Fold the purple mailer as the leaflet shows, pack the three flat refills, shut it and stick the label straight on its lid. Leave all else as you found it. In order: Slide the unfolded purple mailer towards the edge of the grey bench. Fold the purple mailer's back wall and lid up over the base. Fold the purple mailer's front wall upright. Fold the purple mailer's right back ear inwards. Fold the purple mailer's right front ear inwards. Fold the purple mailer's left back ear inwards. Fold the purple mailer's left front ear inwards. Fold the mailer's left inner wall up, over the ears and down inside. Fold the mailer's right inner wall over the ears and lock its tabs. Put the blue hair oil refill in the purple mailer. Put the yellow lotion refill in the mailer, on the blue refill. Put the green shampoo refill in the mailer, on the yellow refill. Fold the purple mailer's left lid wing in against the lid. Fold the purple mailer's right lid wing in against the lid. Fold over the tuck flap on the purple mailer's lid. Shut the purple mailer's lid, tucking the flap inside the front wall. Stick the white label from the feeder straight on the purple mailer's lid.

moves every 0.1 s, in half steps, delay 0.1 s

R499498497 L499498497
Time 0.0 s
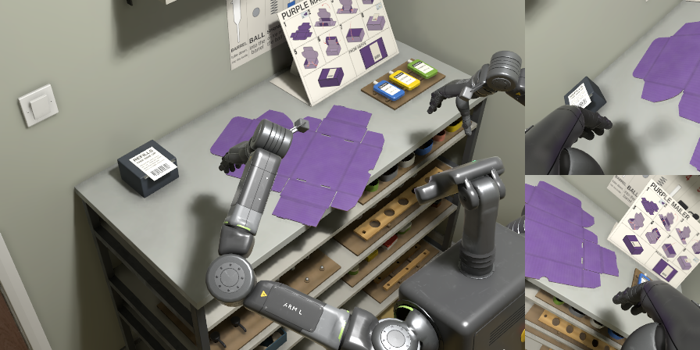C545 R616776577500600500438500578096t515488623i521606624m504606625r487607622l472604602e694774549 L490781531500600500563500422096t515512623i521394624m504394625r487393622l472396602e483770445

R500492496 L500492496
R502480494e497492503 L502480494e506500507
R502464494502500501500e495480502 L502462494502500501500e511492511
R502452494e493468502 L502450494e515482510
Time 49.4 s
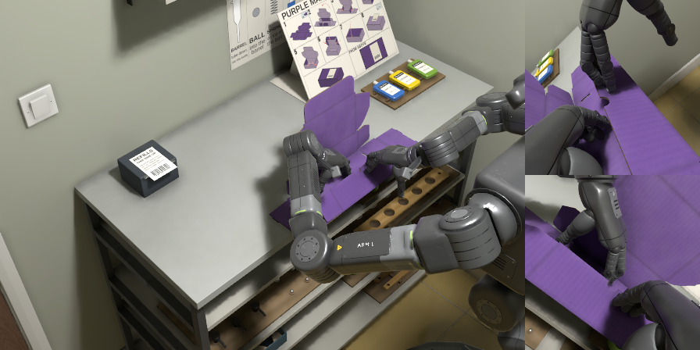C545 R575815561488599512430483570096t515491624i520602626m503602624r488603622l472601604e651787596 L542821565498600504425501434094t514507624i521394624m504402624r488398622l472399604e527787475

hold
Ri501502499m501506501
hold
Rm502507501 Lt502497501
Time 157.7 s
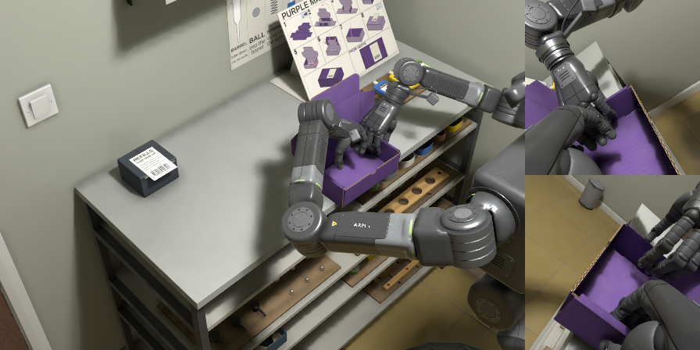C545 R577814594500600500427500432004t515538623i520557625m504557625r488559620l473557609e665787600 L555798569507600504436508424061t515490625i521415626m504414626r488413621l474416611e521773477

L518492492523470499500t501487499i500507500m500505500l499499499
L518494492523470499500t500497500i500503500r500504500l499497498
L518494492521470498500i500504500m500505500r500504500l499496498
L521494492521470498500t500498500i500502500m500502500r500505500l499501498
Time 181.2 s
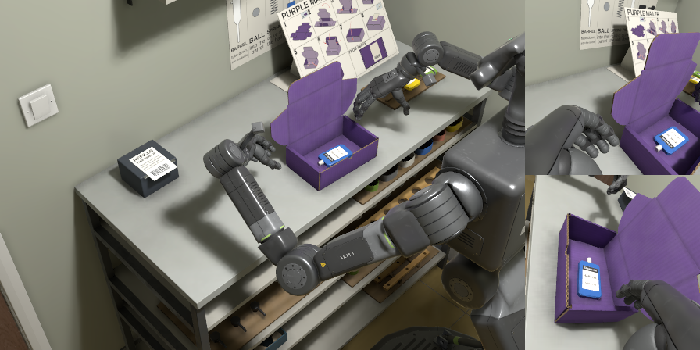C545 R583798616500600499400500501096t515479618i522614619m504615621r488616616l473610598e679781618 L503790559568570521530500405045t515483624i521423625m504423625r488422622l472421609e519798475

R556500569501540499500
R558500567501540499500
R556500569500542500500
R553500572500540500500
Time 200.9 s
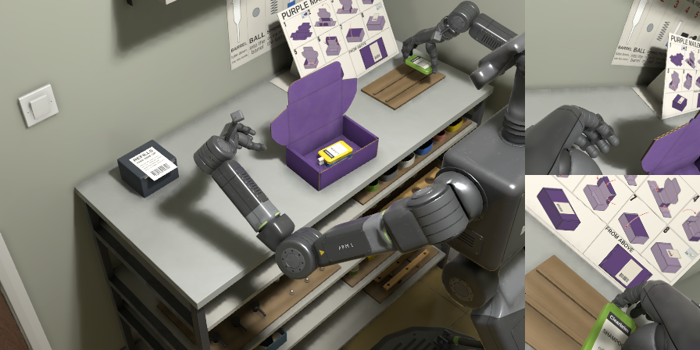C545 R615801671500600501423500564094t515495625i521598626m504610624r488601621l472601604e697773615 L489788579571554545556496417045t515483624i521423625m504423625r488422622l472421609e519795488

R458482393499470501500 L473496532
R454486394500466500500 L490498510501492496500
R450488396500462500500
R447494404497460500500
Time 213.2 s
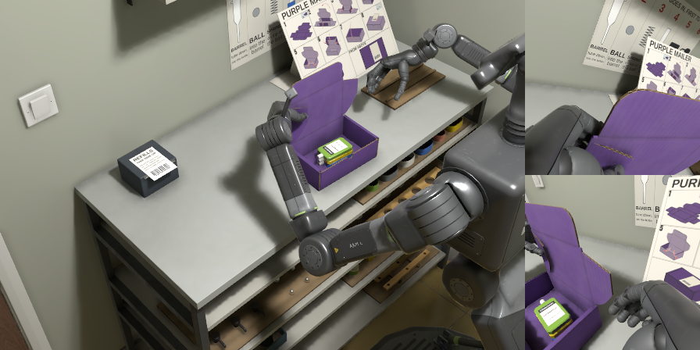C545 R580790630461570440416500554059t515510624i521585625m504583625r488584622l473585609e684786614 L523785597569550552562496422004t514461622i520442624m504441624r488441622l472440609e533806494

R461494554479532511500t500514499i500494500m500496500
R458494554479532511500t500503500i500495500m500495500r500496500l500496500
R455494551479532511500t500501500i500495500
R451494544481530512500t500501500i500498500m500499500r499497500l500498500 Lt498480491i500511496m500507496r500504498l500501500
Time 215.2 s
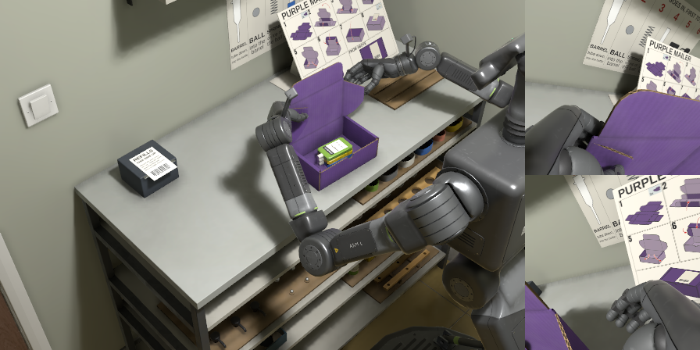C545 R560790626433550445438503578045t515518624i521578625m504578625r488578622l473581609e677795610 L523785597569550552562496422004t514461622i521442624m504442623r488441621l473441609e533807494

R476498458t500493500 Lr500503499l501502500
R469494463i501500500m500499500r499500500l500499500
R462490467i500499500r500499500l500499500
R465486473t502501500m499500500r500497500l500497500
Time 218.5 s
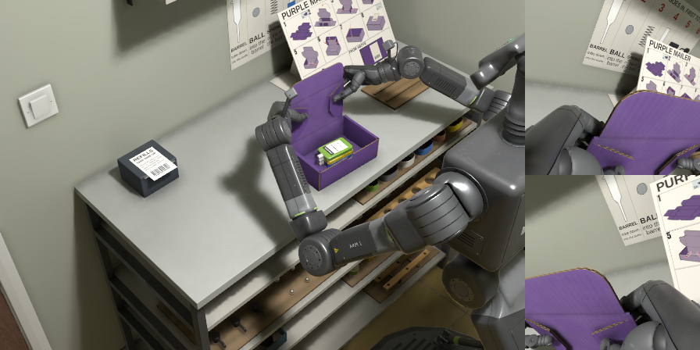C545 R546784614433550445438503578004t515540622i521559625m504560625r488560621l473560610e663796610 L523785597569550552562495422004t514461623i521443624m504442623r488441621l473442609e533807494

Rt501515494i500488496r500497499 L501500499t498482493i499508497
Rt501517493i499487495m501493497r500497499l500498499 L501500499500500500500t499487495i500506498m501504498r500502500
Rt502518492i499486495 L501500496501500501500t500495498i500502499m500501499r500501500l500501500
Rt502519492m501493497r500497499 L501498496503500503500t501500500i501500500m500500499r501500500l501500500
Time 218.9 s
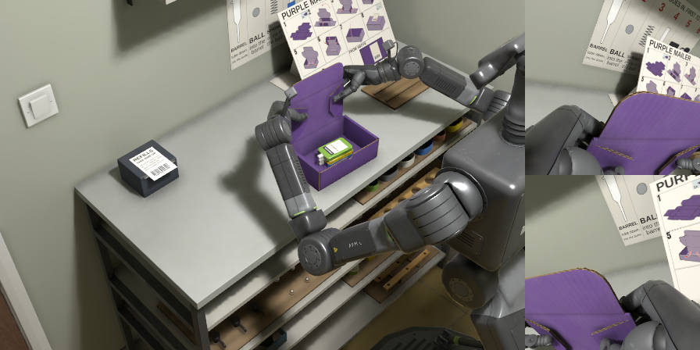C545 R546784614433550445438503578004t515540622i521559625m504559624r488560621l473559609e663796610 L523785597569550552562496422005t514462623i521442624m504441624r488441622l472442609e533807494

Rt502521491i499485494m500493497r500497499 L501496496t500501500i500499500m500499500r500499500l500499500
L500496494503500503500
L500494494i500499500m500499500r500499500l500498500
L500494494503498503500t500501500i500498500m500498500r500497500l500497500
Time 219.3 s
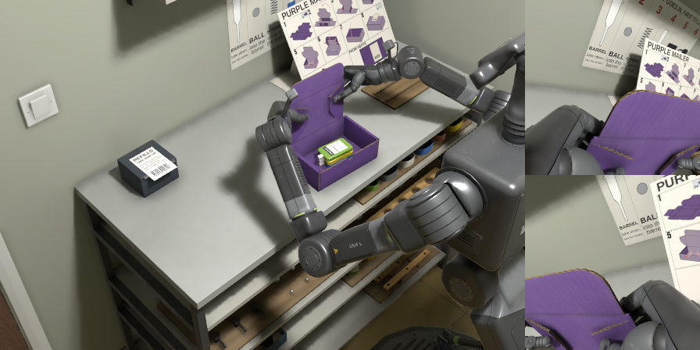C545 R546784614433550445438503578003t515540623i520558625m504559624r487559621l473559609e663796610 L523785596568550553562498421010t514464623i522440625m504440624r488440622l473440610e533807494

L498494493t500509500i500492500m500492500r500492500l500490500
R501500499499500499500 L498498490t501507501i499495500m500496501r500496500l500493500
R497504503494500495500 L498498490t501512500i499492500m500492501r500493500l500492500
R493510507488500489500 L498498490t502508501i500497501m500496501r500497500
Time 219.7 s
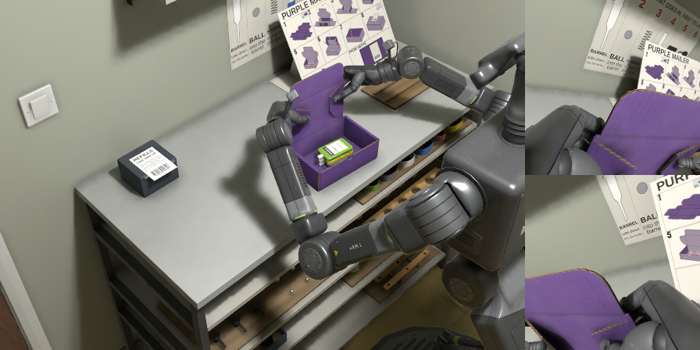C545 R545784614434549443437506578003t515540623i520558625m504559624r487559621l473559609e663796610 L523784595568550554563499422029t514476624i521432625m504432625r488432622l473430610e533807492

R490516510484500485500 L497498492t501511500i500495500m500494500r500494500l500494500
R489520512482500484500t501522490i500484494m500492497 L496498493i500497500m500497500
R488522513481500482500 L494500495t501507500i500496500m500496500r500495500l500495500
R488522513480500481500 L493498493t500502500i500497500m500496500r500496500l500495500
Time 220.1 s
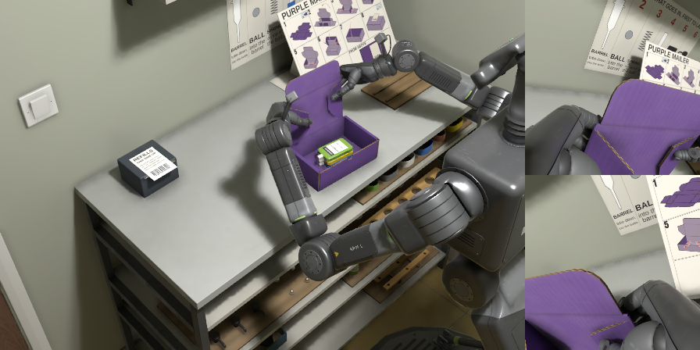C545 R544785617439547437438521576003t517539623i522556625m504558624r487558621l473558609e658793612 L522784594568550554562499422047t516485624i521422626m504424625r488426622l473424610e533807492

R490520507487500485500i499487494m501494497l500501500 L488498489t500499500i500499499m500497500r500496500
Rt499524489i498488495l500499500 L487498485t499499500i500498499m500496500r500495500l500496499
L487498485r500497500
L487498485t499502500i499500500m500496499r500496500l500496500
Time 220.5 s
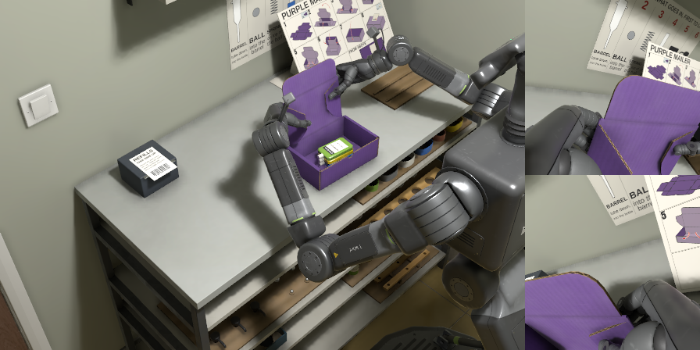C545 R543785618440547435439526575003t516539623i520557624m505558624r487559621l473559609e656792612 L520784592568550554562499422054t516487624i521417625m504419626r488421622l473419609e532807490

L484498485
L480500484t499503500i499500500m500497500r500496500l500497500
L470500483i500501500m500499500l500497500
L461494480t498501500
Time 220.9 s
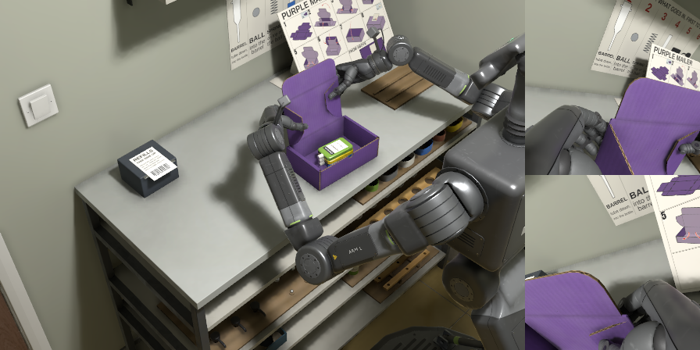C545 R543785618440547435439526575003t517539623i520557625m505558624r487559621l473558609e655792612 L516784589568550554563499422061t516491624i520416625m504416625r488417622l473415609e530807488

L461460477501500501500m500501500
Rt497523489i500486494r501499500 L465424479503500506500m500500501r500501500l500502500
L473410488506498517500t501493500i500503500m500501500l500501500
L483420501509496528500t501489500i500506500m500503500l500501500
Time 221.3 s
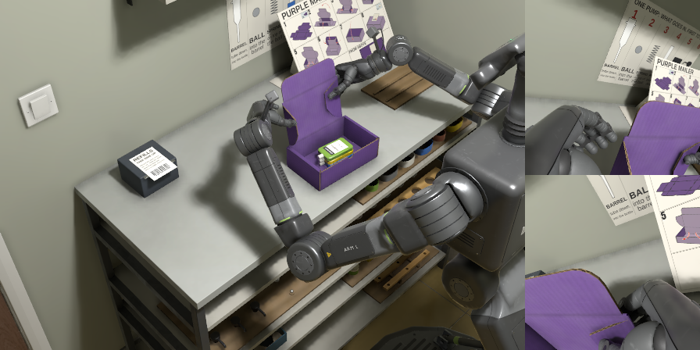C545 R543785618440547435439526575003t517539623i521557625m505558624r488559621l473558609e655792612 L509773585565552555563504422058t514490624i521418625m504417625r488417622l473416609e524800489

L490434510511494535500t501498500i500501500m500502500
L493446513513494536500t500498500i500502500m500502500r500501500l500502500
L493450516514494535500t500503500i500499500
L493452516514494535500t500501500r500502500
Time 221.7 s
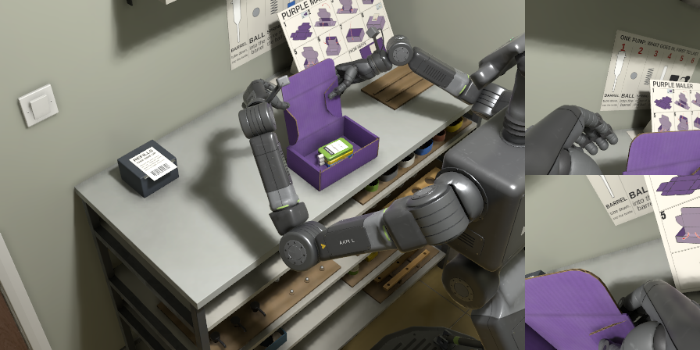C545 R543785618440547435439526575003t517539623i521557625m505558624r488559621l473558609e655792612 L506760588546562563562528427051t515486624i521420625m504419625r488418622l473417609e521795491

L496454516514494535500m500501500
Rt496523490m500494498l501499500 L496456516513494536500m501500500r500502500l500501500
L499458521511492535500t500495500i500502500m500501500
L501462525511490535500t500498500m500502500r500502500l500501500
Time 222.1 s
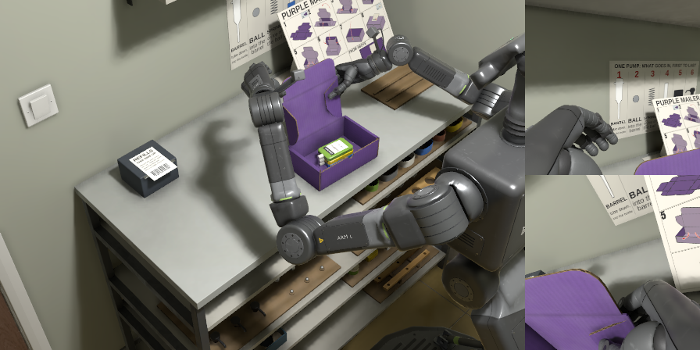C545 R543785618440547435439526575003t516539623i521557625m505558624r488559621l474558609e655792612 L505753592529566569556547432050t515485624i521420625m504420625r488420622l473418609e520792493

L507470537508488535500t500497500m500501500r500501500l500501500
L510478545507486534500t500501500m500502500r500501500l500501500
L519488556505484532500l500501500
L523494563505482532500t500501500m499500500r500501500l500501500
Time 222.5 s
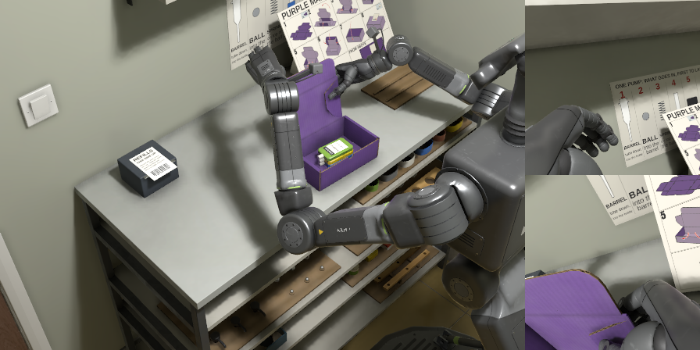C545 R543785618440547435439526575003t516539623i521557625m505558624r488559621l474558609e655792612 L507748603504566575548564440047t515484624i521422625m504422625r488421622l473419609e522791500

L531500570503480532500i500501500m500501500
L539504575502482530500e524492547
L558508573504488520500e510480536
L566512564502494510500e501474528
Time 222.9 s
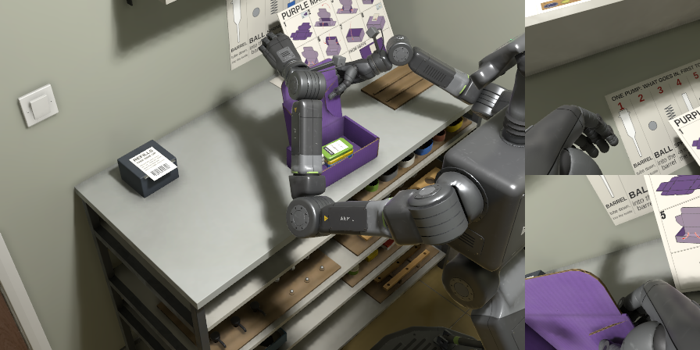C545 R543785618440547435439526575003t516539623i521557625m505558624r488559621l474558609e655792612 L513749616485564575542573446047t515484624i521423625m504423625r488422622l473420609e526789509

L547510538e501482517
Rt496523489i499487495 L520504513e500492506
hold
hold
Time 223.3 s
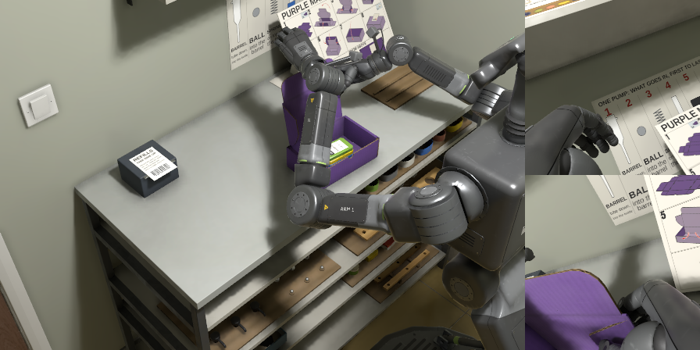C545 R543785618440547435439526575003t516539623i521557625m505558624r488559621l474558609e655792612 L520750622483564575542573446046t515484624i521423625m504423625r488422622l473420609e526787511

hold
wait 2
L496500496
hold
hold
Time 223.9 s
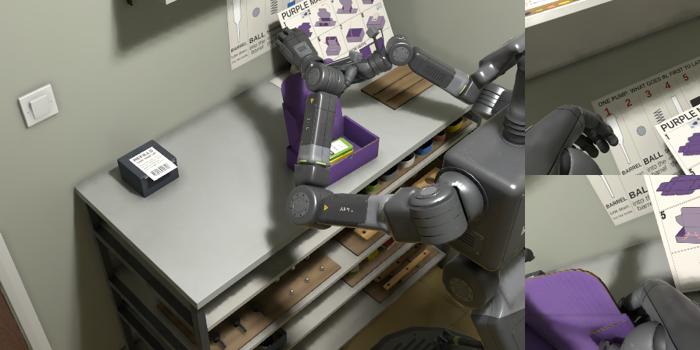C545 R543785618440547435439526575003t516539623i521557625m505558625r488559621l474558609e655792612 L519751621484564575542573446046t515484624i521423625m504423625r488422622l473420609e526787511

hold
Rt495523489r499500501l500498499 L466494469501500499500
L436490440500502494500m500499500
Rr500499500 L429492423498508485500
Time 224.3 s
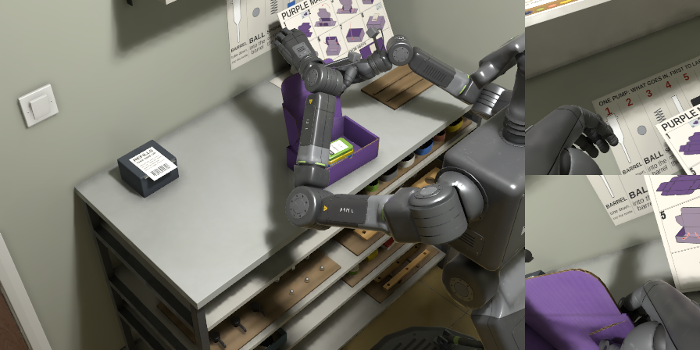C545 R543785618440547435439526575003t515539623i521557625m505558625r487559622l474558609e655792612 L513750616485564575543573446047t515484624i521423625m504423625r488422622l473420609e522787506

Rr500497499l500499500 L449500425498514473500i500499500
L465504429497518468500
L474506434496520466500t500501500r500499500l500499500
L477506437496520466500
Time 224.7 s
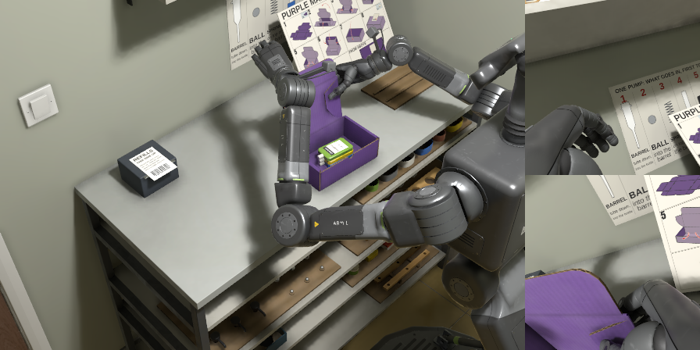C545 R543785618440547435439526575003t515539623i521557625m505558625r487559622l473558609e655792612 L506751603504567575549564441047t515484624i521422625m504422625r488422622l473420609e515786492

L477510437496518466500e478492439
L480516446494516465500
L484524455492512465500m500499500
L493532469486510465500
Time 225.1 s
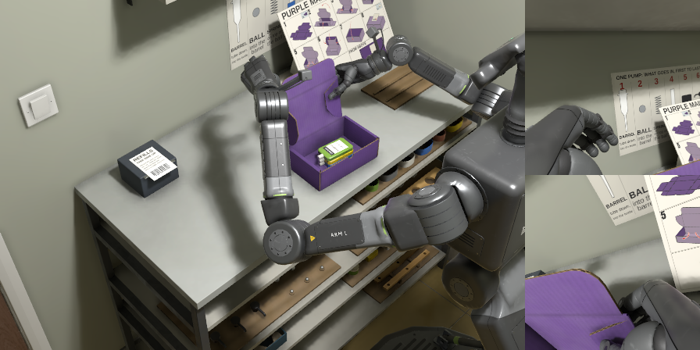C545 R543785618440547435439526575003t515539623i521557625m505558625r487559622l473558609e656792612 L503753592528565570555549433048t515485624i521422625m504422625r488421622l473419609e512785481

L496540480483506465500
L500546489482504464500
L501550493482502467500
L504550496480502468500
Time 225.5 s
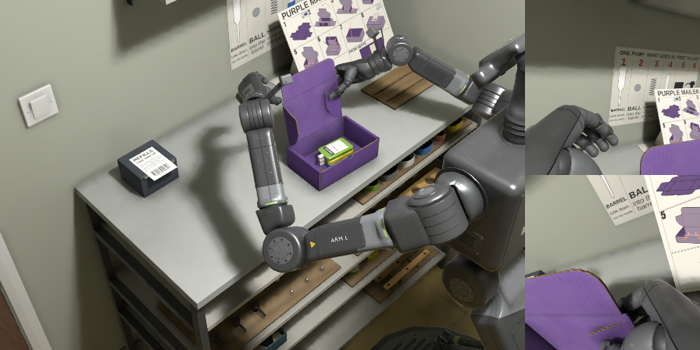C545 R543785618440547435439526575003t515539623i521557625m505558625r487559622l473558609e656792612 L503762587547563562562526426049t515485624i521422625m504421625r488421622l473419609e513787480

L504552496479502467500
L504552496480502465500
L504552496482502467500
L504554496480502468500
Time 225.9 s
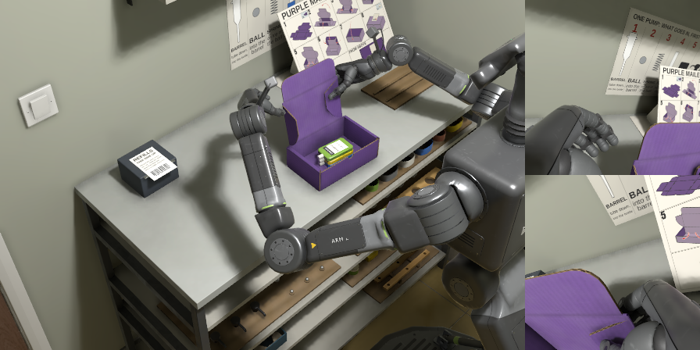C545 R543785618440547435439526575003t515539623i521557625m505558625r487559622l473558609e656792612 L504774586564557552564498423049t515485624i521422625m504421625r488421622l473419609e514788480

L507558498480502468500
L520570508483502474500
L535576519489502482500t500501500i500499500r500499500l500499500
L543550524494500492500
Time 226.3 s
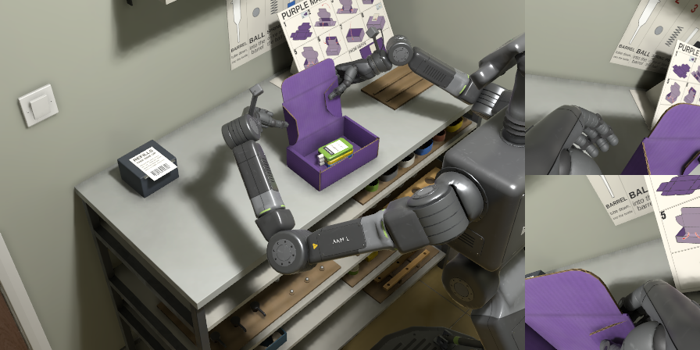C545 R543785618440547435439526575003t515539623i521557625m505558625r487559622l473558609e656792612 L508787587575549545560477424049t515485624i521422625m504421625r488421622l473419609e516792482

L543516527t500499500i501500500r500501500l500501500
L538492527t500494500i500503500m500501500
L532486530t501490499i500505500m500502500r500503500l500503500
L522484523t502484497i500508499m500505499l500503500
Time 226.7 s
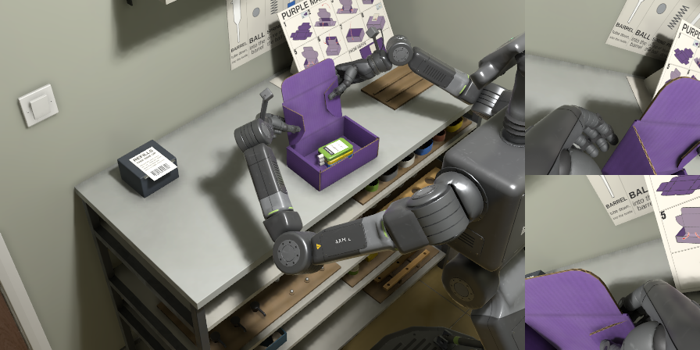C545 R543785618440547435439526575003t515539623i521557625m505558625r487559622l473558609e655792612 L515789592575549544560476424045t514482624i521423625m504422625r488422622l473419609e518794486

L515488516i500507499m500505499r500506500l500506500
L509490511t501496500i500503500r500506500l500506500
L507490510i500501500m500502500r500507500l500507500
L506490508t500501501i500501500m500502500r500505500
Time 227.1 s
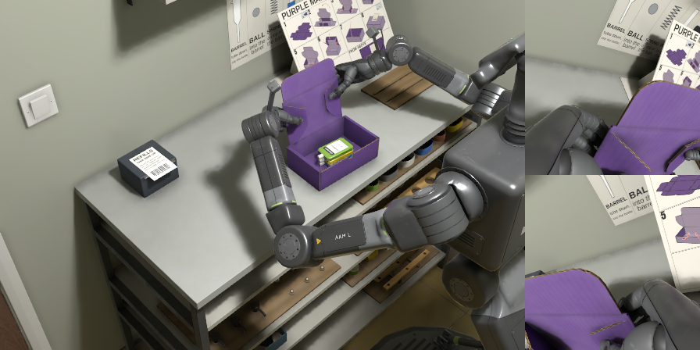C545 R543785618440547435439526575003t515539623i521557625m505558625r487559622l473558609e655792612 L518787596575549544560476424029t515472623i521430625m504427624r488429622l473427609e519793488

L506492508t500499500i500502500m500502500r500504500l500504500
L506494508t500498499m500502500
L504494507r500502500
L504494507t501498500i500501500m500502501l500501500
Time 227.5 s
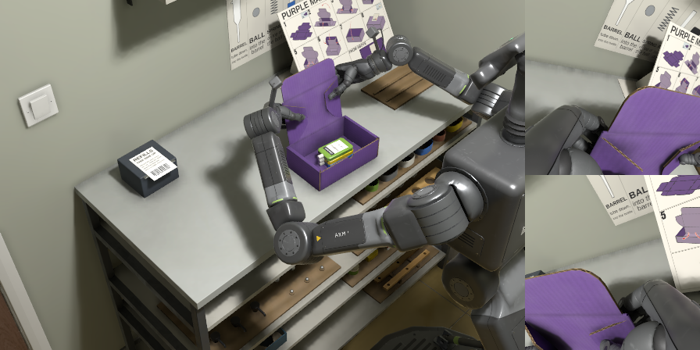C545 R543785618440547435439526575003t515539623i521557625m505558625r487559622l473558609e655792612 L519786598575549544560476424027t514472623i521432625m504429624r488433622l473431609e519793490

L503494506t501498500i500501500
L503496506t501497500i500502500m500501500r500501500l500501500
L503498506t501495500i500503500m500502500r500501500l500502500
L502498504t501494499m500502499r500502500
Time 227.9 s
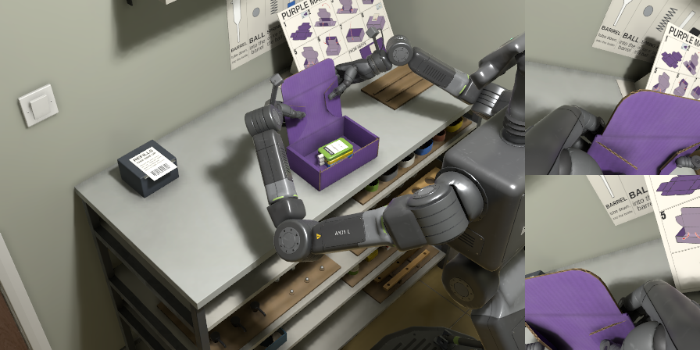C545 R543785618440547435439526575003t515539623i521557625m505558625r487559622l473558609e655792612 L520785599575549544560476424024t515471623i521433625m504431625r488434622l473432609e519792491

Lt501493499i500503500m500503500l500502500
Lt501493498i500504499m500503499r500503500l500503500
Lt501492498i500505499m500503500
Lt501492498i500504499m500503500r500502500l500502500
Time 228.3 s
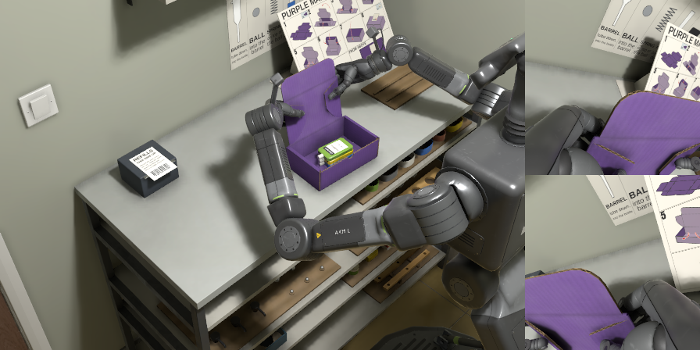C545 R543785618440547435439526575003t515539623i521557625m505558625r487559622l473558609e655792612 L520785599575549544560476424014t515465622i521438624m504434624r488437622l473435609e519792492

L501498499t501492498i500504499m500503500r500502500l500502500
Lt501492498i500504499m500503499r500502500l500502500
Lt501492498i500505499m500503499r500502500l500502500
L501498499t501491497i500507498m500503499r500502500l500502500
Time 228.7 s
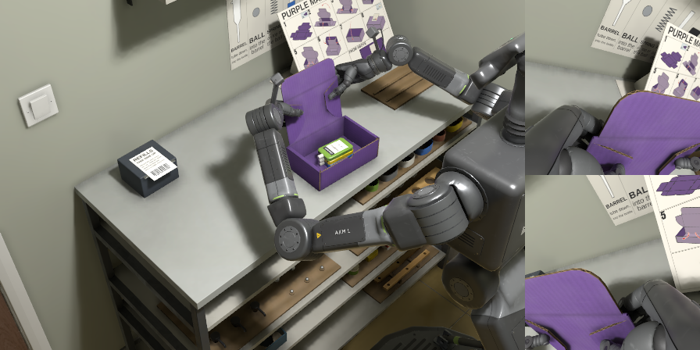C545 R543785618440547435439526575003t515539623i521557625m505558625r487559622l473558609e655792612 L520785599575549544561476424006t516460622i521440624m504438624r488439622l473438609e519792492

L503498500t501490496i499508498m500503500r500504499
Lt501488496i499509498m500503500l500502500
L504498498t502487495i499509497m500503499r500504498
Lt502485494i500510497m500504499l500502500
Rr501497500l499498499 L506498500t502483493i500511496m500505498l500502500
Li500512496
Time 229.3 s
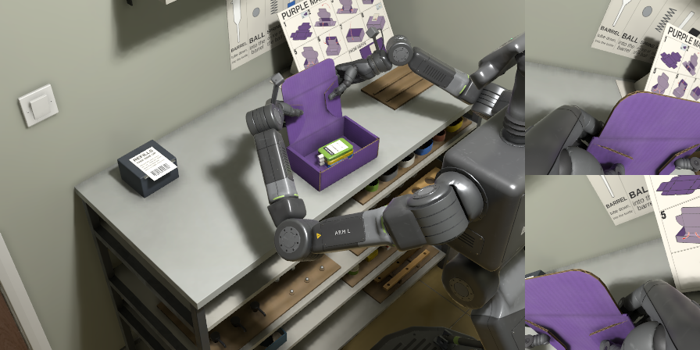C545 R543785618440547435439526575003t515539623i521557625m505558624r488558622l473558609e656792612 L520785599575549545561476424004t515460622i521441624m504440624r487440622l473440610e519792491

L506498500t503481492l500502499
Lt503480491i499513495m500505498
Rr500496499l500499500 L506500500t503479491i499514495m500506498
L506510500t503478490
L506520500
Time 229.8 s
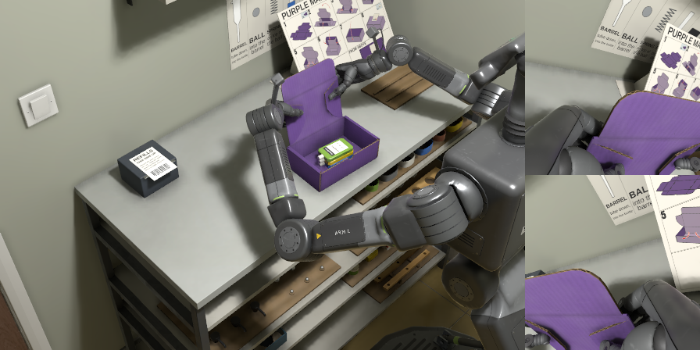C545 R543785618440547435439526575003t515539623i521557625m505558624r488558622l473558609e656792612 L520785599575548545561477424004t516460622i521441625m504441624r487441621l473441609e519792491

L506520500
hold
R501518496498500496500
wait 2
R500508497
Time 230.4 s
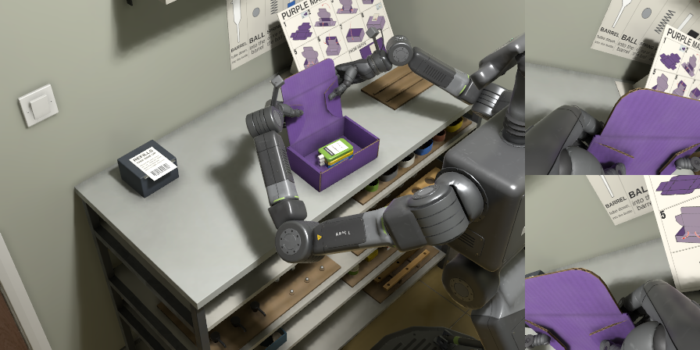C545 R543785618440547435439526575003t515539623i521557625m505558624r487558622l473558609e655792612 L520785599575548545561477424004t516460622i521442625m504441624r487441621l473441609e519793491

R500502497t495520491i500488495m500495498l501498500
R501500496t495515493i500491496m500496498l501499500
Rt496510496i500494498m500498499r500497499
R503500497500500500500t499504499i499498500m500499500r500499500l500499500
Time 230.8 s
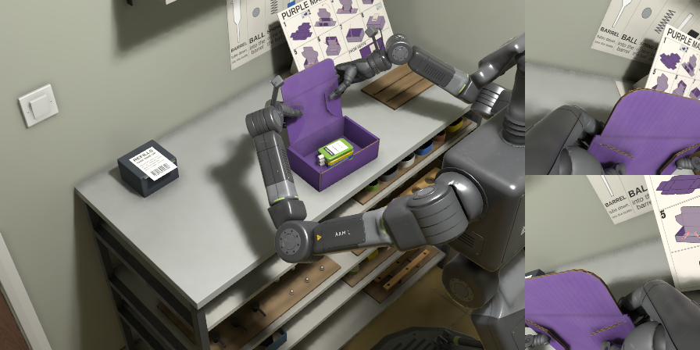C545 R543785618441548435440527575005t513538623i522558625m505558625r487558623l473558609e655791613 L520785599575548545561477424004t517460622i521442625m504441624r487441621l473442609e519793491

Rt501499500i499501500m500501500r500501500l499501500 Lt500478490i499514494r500501500l500500501
R504498498501500501500t501499500i499501500m500501500r500502500l499502500
Rt501501500i500499500m500499500r500500499l500500499
Rt501500500i500499500m500500499r500500499l500500499 Lr501502500l500503499
R504496498t500498499i500502499m500502499r500502500l500503500
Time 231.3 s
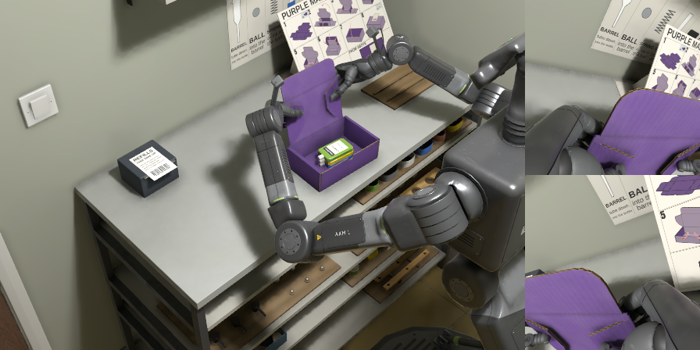C545 R543785618441548435440527575008t514537623i521559626m504560625r487560623l472559609e656791613 L520785599575548545561477424004t516460622i520442624m504441624r487441621l473441610e519793491

R507496498t501490500i500509499m500508499r500511500l499511501
R510496501t501494500i500504499m500504500r501506499l500506500
R511496502500502500500t502489501i500508500m500507501r501507499l500508500
R509496503t502491501i500504501 Lt499477489i500515494r500503499l500501500
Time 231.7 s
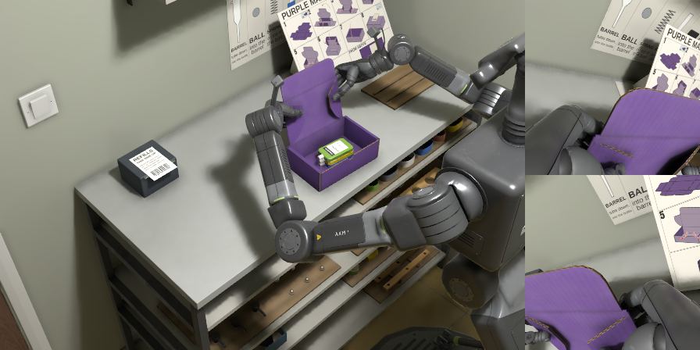C545 R545785618441548436440527575024t514527624i521566625m504566625r488568622l472568609e657791613 L520785599575548545561477424004t516460622i520442624m504441624r488441622l473442609e519793491

R507498504t501488501i500506501m500506501r500505500l500507500
R507498504t501492500i500503500m500503500l500504500
R509498503t501493500i500504500m500504500r500504500l500505500
R509498503i500503500
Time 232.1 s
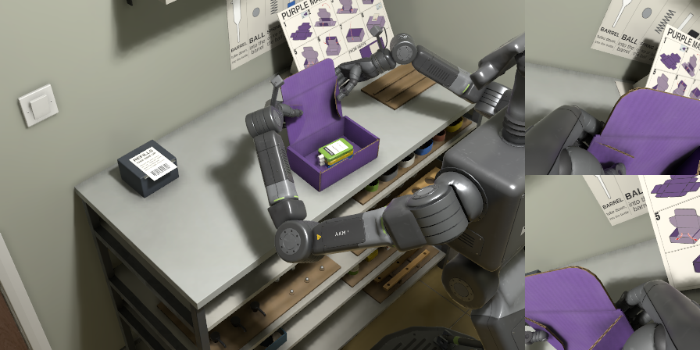C545 R546785618440548436440527576041t515516624i521572625m504572625r488573622l472574609e658791613 L520785599575548545561477424004t516460622i522442625m504441624r488442622l473442609e519793491

R510498504t500496500i500504500m500504500r500504500l500504500
R513498507t500496500i500504500m500504500r500504500l500504500
R516498509t499500500i500504500m500504500l500504500
R517500511i500504500m500504500r500504500l500504500
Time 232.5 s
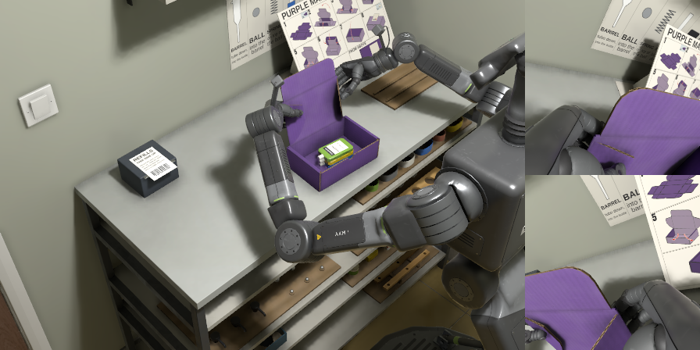C545 R548784620440548436440527576052t515511624i521577625m504578625r488578622l472580609e660791613 L520785599575548545561477424004t517460622i522442625m504441624r488441622l473442609e519793491

R517500511i500504500m500504500r500504500l500503500
R517498514t500499500i500503500m500503500r500504500l500503500
R523498522i500503500m500503500r500503500l500503500
R528494529 Lt498478490m501506498r500502499l501501499
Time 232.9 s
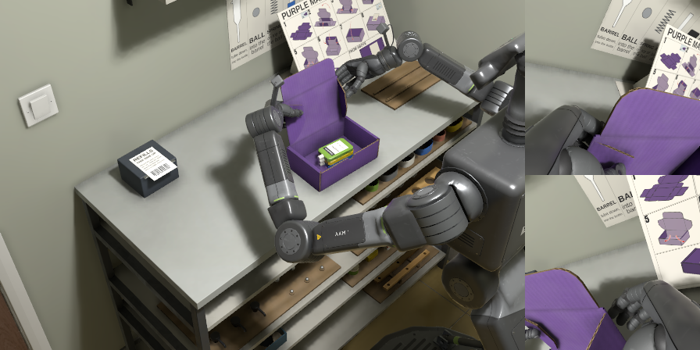C545 R551784622440548436440527576055t515512624i521581625m504581625r488582622l472584609e663791613 L520785599575548545561477424004t517460622i522442625m504441624r488441622l473442609e519793491

R532460530504500501500
R531422529509500503500l500499500
R522410520520500505500
R510426510531502507500t500502500i500499500r500499500l500499500 Lt498477489l501500500
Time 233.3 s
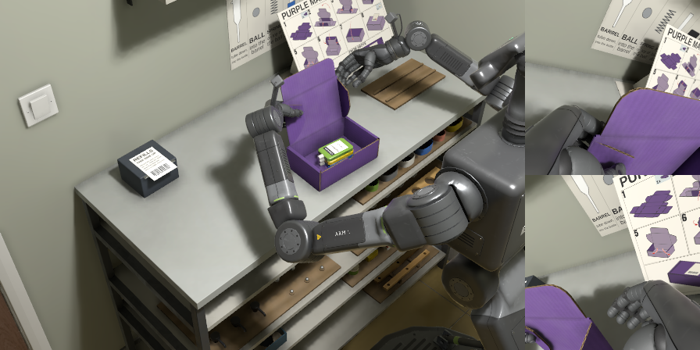C545 R557775628440550438440523577057t515511624i521583625m504583625r488583622l472585609e665785617 L520785599575548545561477424004t516460622i522442625m505441624r488441622l473442609e519793491

R502444504539502509500t500501500m500499500
R497454500540502510500m499500500r500498500l500499500
R494458500540504510500t500505500i500497500m500498500 Lm500506497r500502500l499500500
R496462499537504510500t500502500i500498500m500498500l500499500
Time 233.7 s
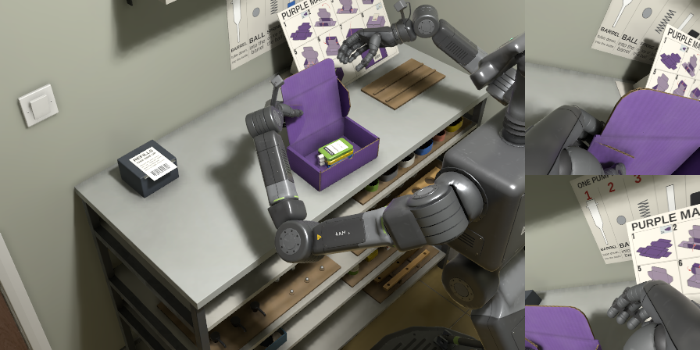C545 R557764630435561454440498580055t515512624i521582625m504582625r488582622l473584609e666782618 L520785599575548545561477424003t516460622i522442625m505441624r488441622l474441609e519793491

R496462499537502510500t500504500i500498500l500499500
R496462499537502510500t500499500r500499500l500499500
R493462499539502509500t500499500m500499500
R493464499540504510500t500499500r500498500l500499500
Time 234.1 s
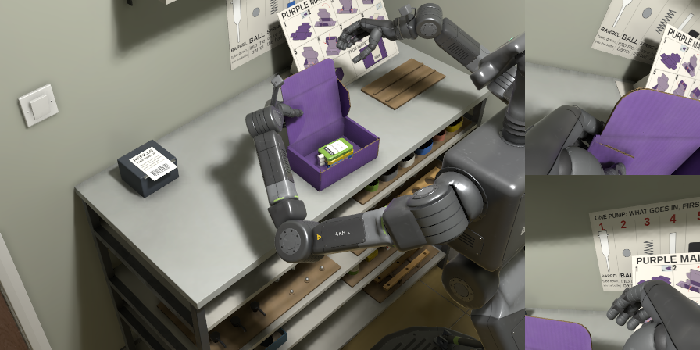C545 R555756631430567475443470577051t515514624i521580625m504581625r488581622l473583609e666780619 L520785599575548545561477424003t516460622i522442625m505441624r488441622l473441609e519793491

R489464498540504510500m500498500
R483468498539506509500m500499500l500498500
R473472497537508504500t500505500i500497500m500499500l500499500
R463480496538510503500t500502500i500498500m500499500r500499500l500499500
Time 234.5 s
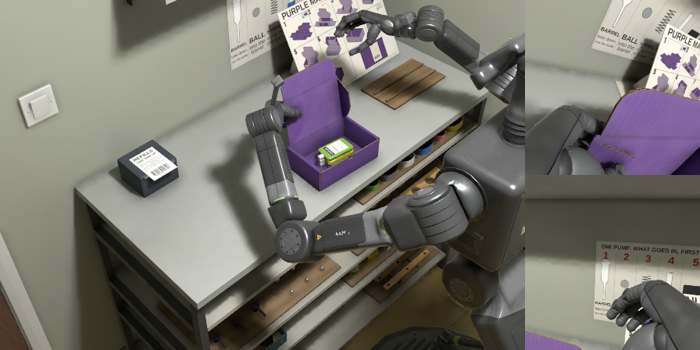C545 R552750631426567493448449569050t515514624i521579625m504579625r488579622l473581609e662780619 L520785599575548545561477424003t516460622i522442625m505441624r488441622l473441609e519793491

R445488495537514499500t500503500i500498500m500498500
R432494494535518497500t500499500m500499500r500498500l500499500e423498491
R420498489532520497500m500499500e413498485
R414502480531520496500t500499500e407502476
